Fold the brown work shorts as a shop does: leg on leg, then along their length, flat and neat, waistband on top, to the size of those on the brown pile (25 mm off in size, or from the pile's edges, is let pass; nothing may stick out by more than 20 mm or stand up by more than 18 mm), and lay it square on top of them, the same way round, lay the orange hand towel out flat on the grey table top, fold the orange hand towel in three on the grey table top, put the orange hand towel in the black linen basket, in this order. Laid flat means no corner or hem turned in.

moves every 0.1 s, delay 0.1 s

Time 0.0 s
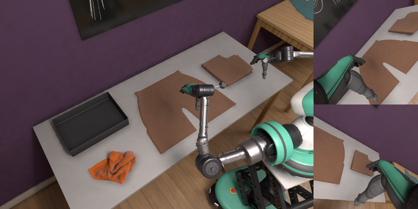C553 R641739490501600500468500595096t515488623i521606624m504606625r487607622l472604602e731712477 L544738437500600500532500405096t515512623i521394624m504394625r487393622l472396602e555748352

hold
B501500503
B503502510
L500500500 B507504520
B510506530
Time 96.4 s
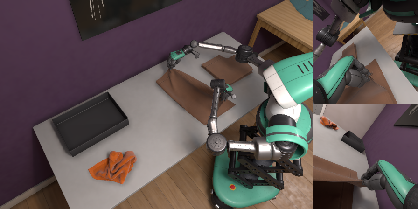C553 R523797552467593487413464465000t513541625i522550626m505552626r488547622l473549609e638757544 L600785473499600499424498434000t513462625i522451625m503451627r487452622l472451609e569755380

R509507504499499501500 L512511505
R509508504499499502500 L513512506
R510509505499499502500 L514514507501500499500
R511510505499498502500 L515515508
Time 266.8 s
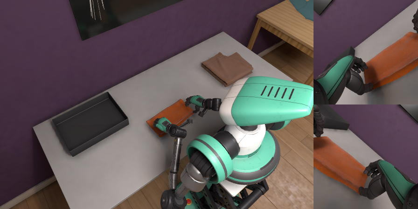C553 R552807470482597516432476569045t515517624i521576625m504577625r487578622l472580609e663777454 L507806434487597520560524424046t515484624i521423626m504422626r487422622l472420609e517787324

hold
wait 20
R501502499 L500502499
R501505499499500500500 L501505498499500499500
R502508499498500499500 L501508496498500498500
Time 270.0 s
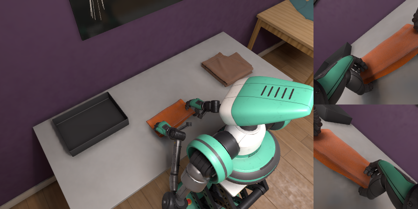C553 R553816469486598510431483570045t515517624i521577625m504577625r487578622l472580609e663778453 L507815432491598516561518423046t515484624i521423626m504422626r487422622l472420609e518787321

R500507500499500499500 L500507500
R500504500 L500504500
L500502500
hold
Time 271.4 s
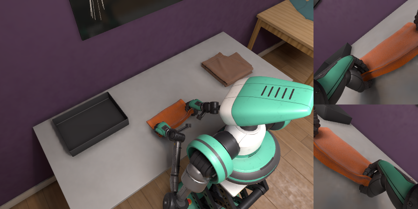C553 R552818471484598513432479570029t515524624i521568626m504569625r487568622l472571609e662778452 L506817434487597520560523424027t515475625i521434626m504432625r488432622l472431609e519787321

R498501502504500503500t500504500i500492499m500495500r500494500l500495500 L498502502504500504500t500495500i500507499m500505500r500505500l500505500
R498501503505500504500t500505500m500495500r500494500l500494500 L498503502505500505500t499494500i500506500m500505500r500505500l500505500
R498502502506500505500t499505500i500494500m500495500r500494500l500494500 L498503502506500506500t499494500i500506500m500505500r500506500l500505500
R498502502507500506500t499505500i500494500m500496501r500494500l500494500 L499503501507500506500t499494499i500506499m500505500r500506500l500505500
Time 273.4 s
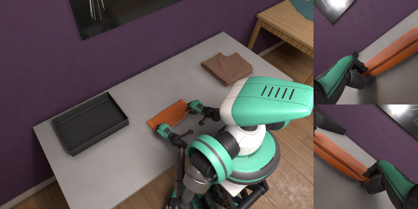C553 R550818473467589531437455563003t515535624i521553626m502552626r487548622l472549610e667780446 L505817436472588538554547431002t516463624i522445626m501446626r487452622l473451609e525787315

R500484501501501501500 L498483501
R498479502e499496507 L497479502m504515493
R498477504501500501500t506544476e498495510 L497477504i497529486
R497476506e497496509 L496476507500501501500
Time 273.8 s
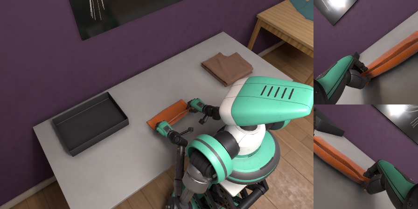C553 R550812473467589532438454563002t515535624i521553626m503550626r487548622l472549610e667779447 L504811437472588538554547430002t516462624i522445627m500446626r487453622l473451609e523787316

R495476509501501501500e494497509 L494475510501501501500t505458476m505515492
R493474511501501501500m503484492 L492474512501501501500t506457475
R492474513t506544475 L491475515501501501500i497529485m505516492
R491474515501501501500i496470484m503484491 L491474516501501501500e485501521
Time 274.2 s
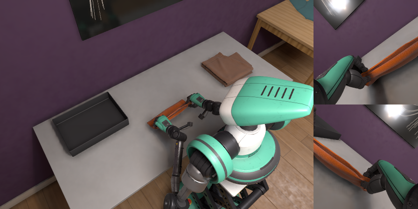C553 R548802477466588534439452563002t515535624i521554627m503550627r487548622l472549610e665778451 L502801440471588539553548430002t516463624i521446627m501447626r487453622l473451609e519787321

R491473515 L491473517501501501500
R492473515502501501500 L491473516501501501500t505456475
R493472514 L491473515501501501500
R494473513501501501500 L492473514501502501500
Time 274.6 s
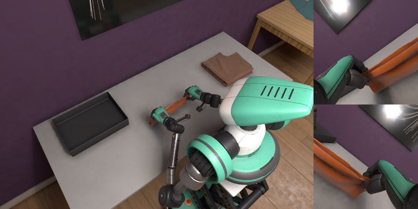C553 R544790484465587536440450563002t516535624i522553627m503550627r487548622l472549610e659777457 L498789448470587540551550430001t516463624i522445627m501447627r487453622l473451609e513788333

R494473512501501501500 L493473514i496530485
R494474512501501501500 L493474514501501500500
R494476512501501501500 L493476514501501501500
R495477512e489494511 L494477513501501501500
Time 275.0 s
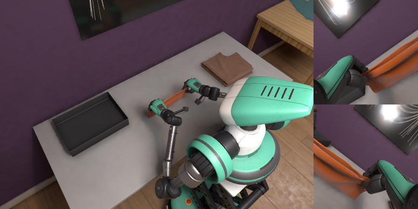C553 R541780489465586537442449563002t516535624i522553627m503550627r487548622l472549610e655776460 L495779453471586542550551430001t517462624i522445627m500447627r487453622l473451609e510787340

R496478511501501501500e490493511 L495479511501501501500
R496480510 L495480511
R497483508501501500500 L496483510501501500500
R497486507 L497486508501501500500
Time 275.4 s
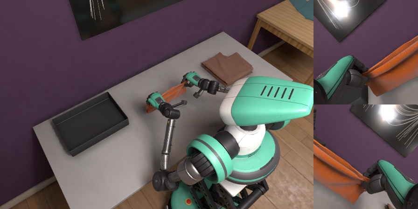C553 R539771493465585539443448563002t516535624i522553627m503550627r487548622l472549610e650774464 L492770459470585543548552430001t517462624i522445627m500447627r487453622l473451609e507786348

R499491504 L498492504
hold
hold
hold
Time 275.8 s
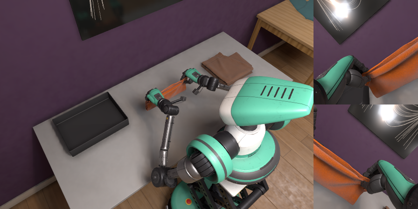C553 R538768495465585539443448564002t516535624i522553627m503550627r487548622l472549610e648773466 L491766461471585544548553430001t517462624i522445627m500447627r487453622l473451609e506785352

hold
hold
hold
hold
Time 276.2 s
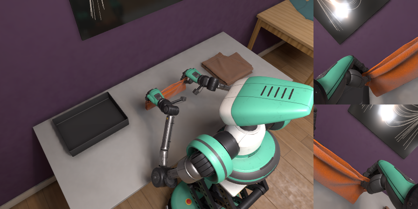C553 R538768495465585539443447564002t516535624i522553627m503550627r487548622l472549610e648773466 L492766461471585544548553430001t517462624i522445627m500447627r487453622l473451609e506785351

hold
hold
hold
hold
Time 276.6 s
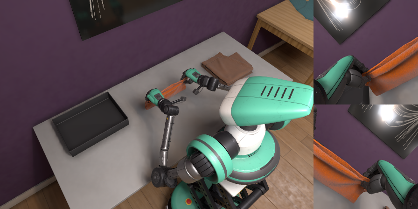C553 R539768495465585539443447563002t516535624i522553627m503550627r487548622l472549610e648773466 L492766461471585544548553430001t517462624i522445627m500447627r487453622l473451609e506785351

hold
hold
hold
hold
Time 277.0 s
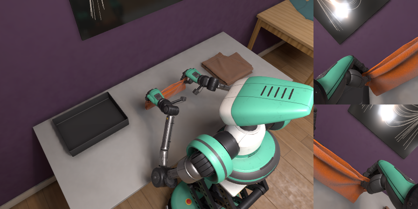C553 R538768495465585539443447564002t516535624i522553627m503550627r487548622l472549610e648773466 L492766461471585544548553430001t517462624i522445627m500447627r487453622l473451609e506785351

hold
hold
B500501500
B500506500
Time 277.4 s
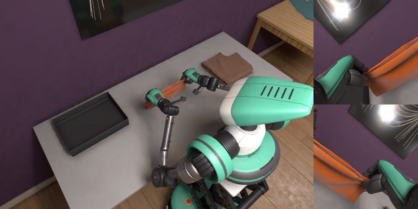C553 R538768495465585539443447564002t516535624i522553627m503550627r487548622l472549610e648773466 L492766461471585544548553430001t517462624i522445627m500447627r487453622l473451609e506785351

B500513499
B501521499
B501528499
B501535499
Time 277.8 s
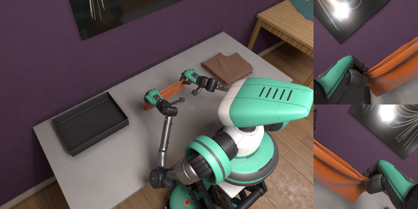C553 R536768493465585539444447564002t516535624i522553627m503550627r487548622l472549610e645773463 L489766459470585544548553430001t517462624i522445627m500447627r487453622l473451609e502785349

B501541499
B501546498
B501551498
B501556498
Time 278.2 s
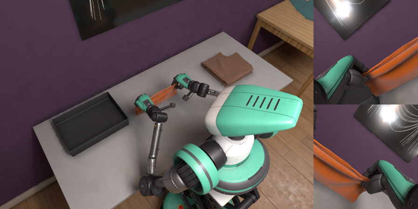C553 R522768483465585539444447564002t516535624i522553627m503550627r487548622l472549610e632773453 L475766449471585544547553430001t517462624i522445627m500447627r487453622l473451609e489785340

B501560498
B501563498
B502565497
B502567497
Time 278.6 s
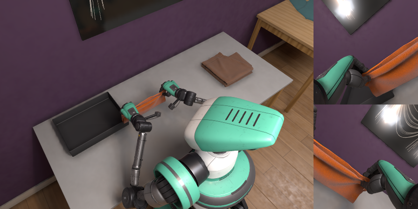C553 R501768467466585540444447564002t516535624i522553627m503550627r487548622l472549610e607773434 L453766433471585544547553429001t517462624i522445627m500447627r487453622l473451609e464785322

B501567497
B501566498
B501564498
B502563498
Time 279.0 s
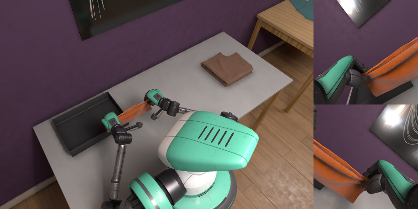C553 R479768451466585540445447565002t516535624i522553627m503550627r487548622l472549610e586773418 L431766418472585545547553429001t517462624i522445627m500447627r487453622l473451609e441785306

B501560498
B501556498
B501551498
B501546498
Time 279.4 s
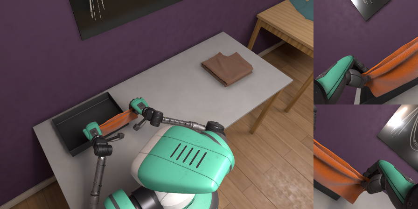C553 R462768439466585540445448565002t516535624i522553627m503550627r487548622l472549610e571773407 L414767406472585545546553429001t517462624i522445627m500447627r487453622l473451609e426785296

B501540499
B501534499
R501500501 B501527499
B500520499
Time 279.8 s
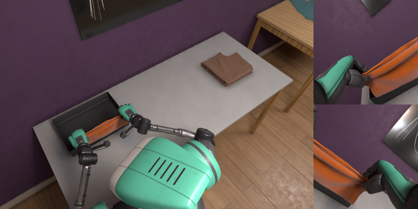C553 R448768429466585540445447565002t516535624i522553627m503550627r487548622l472549610e557773397 L400767396472585545546553429001t517462624i522445627m500447627r487453622l473451609e412785287

B500513500
hold
hold
hold
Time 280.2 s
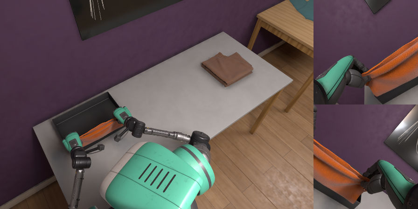C553 R443768426467585541445447565002t516535624i522553627m503550627r487548622l472549610e552773393 L395767393472585545546553429001t517462624i522445627m500447627r487453622l473451609e407785283

hold
hold
hold
hold
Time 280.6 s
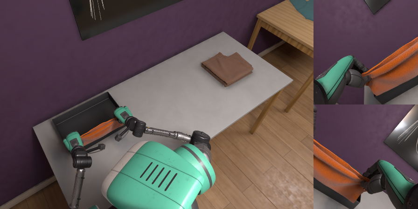C553 R444768427466585540445447565002t516535624i522553627m503550627r487548622l472549610e552773393 L396767393472585545546553428001t517462624i522445627m500447627r487453622l473451609e407785284

hold
hold
hold
hold
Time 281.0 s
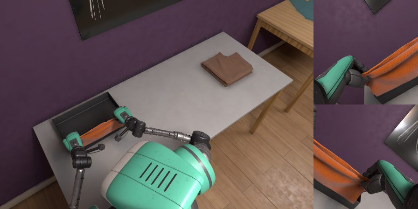C553 R444768426466585540445447565002t516535624i522553627m503550627r487548622l472549610e552773393 L396766393472585545546553429001t517462624i522445627m500447627r487453622l473451609e407785283

hold
hold
hold
hold
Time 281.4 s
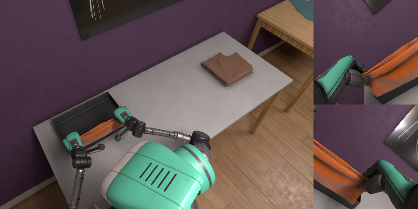C553 R443768426466585540445447565002t516535624i522553627m503550627r487548622l472549610e552773393 L396766393472585545546553429001t517462624i522445627m500447627r487453622l473451609e407785283

hold
hold
hold
hold
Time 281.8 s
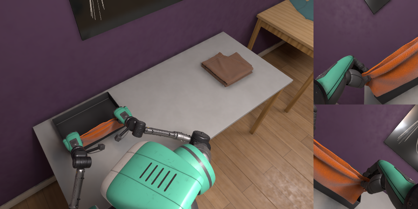C553 R444768426466585540445447565002t516535624i522553627m503550627r487548622l472549610e552773393 L396767393472585545546553429001t517462624i522445627m500447627r487453622l473451609e407785283

R497499505 L497499505
R493499510 L494499510
R490499515 L491499515
R490499516 L489499516
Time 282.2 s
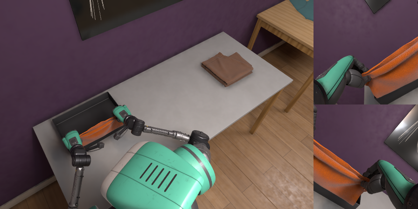C553 R442768429466585540445448565002t516535624i522553627m503550627r487548622l472549610e551773394 L394766396472585545546553428001t517462624i522445627m500447627r487453622l473451609e407784285

R489498518 L488499517
R488498519 L488499519
R487499520500501501500 L488499520
R486499521 L487499521
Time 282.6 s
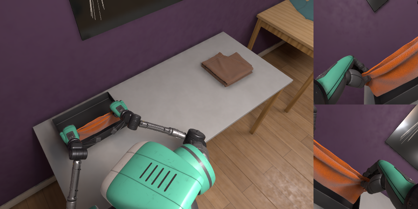C553 R437767437467585540445448565002t515535624i522553627m503550627r487548622l472549610e546772396 L389766404472585545546553428001t517462624i522445627m500447627r487453622l473451609e406783291

R485499522 L486499522
R485499523 L485499523
R485499524e485493507 L484500524
R484499525e484492507 L484500524
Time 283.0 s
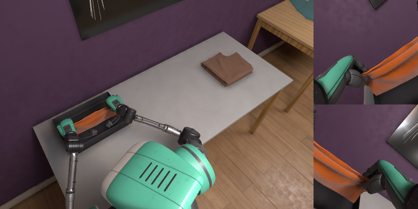C553 R430767447467585540446448566002t515535624i522553627m503550627r487548622l472549610e538770398 L382766414472585545546553428001t517462624i522445627m500447627r487453622l473451609e405779300

R483501525e483493505 L484502525500501500500
R483504525e482493504 L484504525
R483506525 L483507525500500500500
R484508526 L484509525
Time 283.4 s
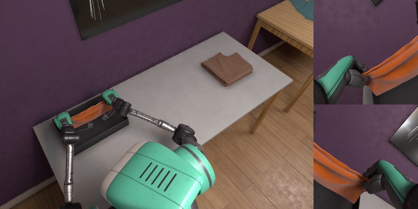C553 R424769457467585540446448566002t515535624i522553627m503550627r487548622l472549610e532767400 L376768423473585544546552428001t517462624i522445627m500447627r487453622l473451609e404775306

R484510525500501500500 L484510524
R484511524 L485511523500500500500
R485511521500500500500 L486511522e495484515
R487511520500500500500i495470485 L487512520500500500500e492482513
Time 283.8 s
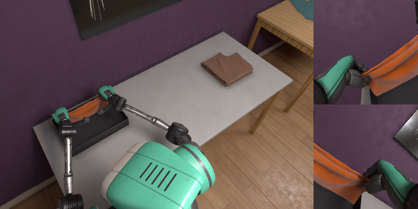C553 R417773467467586540446448566002t515535624i522553627m503550627r487548622l472549610e524765401 L369772434473586544546552428001t517462624i522445627m501447627r487453622l473451609e405771314

R488512519 L486513517499500500500e496484512
R488513517499500500500 L488514516e502488514
R490514516t506545475 L490514515
R491516514 L491516514
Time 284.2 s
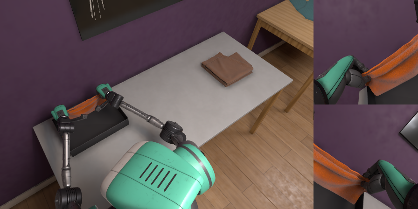C553 R411779474468586539445450567002t515535624i522553626m503550627r487548622l472549610e516761401 L364778441473586543546551427001t517462624i522445627m501447627r487453622l473451609e404764320

R491516512 L492515512500500500500
R492514511 L493515511
R494513510500501500500 L493513509
R495512508 L495512507500500500500
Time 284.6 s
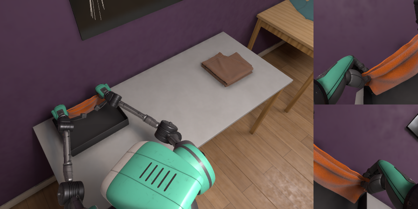C553 R408786480468586539445450567002t515534624i522553626m503550627r487548622l472549610e510759400 L361785446474586543546550427001t517462624i522445627m501447627r487453622l473451609e406760325

R497506504500500500500 L497507504
R499502501
hold
hold
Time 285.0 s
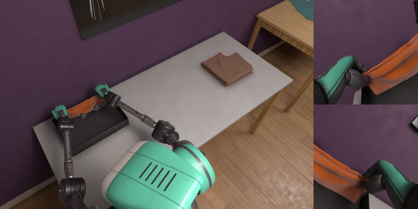C553 R407788481468587538445450567002t515534624i522553626m503550627r487548622l472549610e506757399 L359787448474586543546550427001t517462624i522445627m501447627r487453622l473451609e408758328

hold
hold
hold
hold
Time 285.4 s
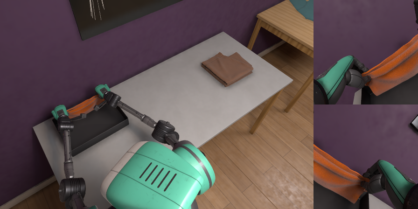C553 R407788481468587538445450567002t515534624i522553626m503550627r487548622l472549610e506757399 L359787448474586543547550427001t517462624i522445627m501447627r487453622l473451609e408758328

hold
hold
hold
hold
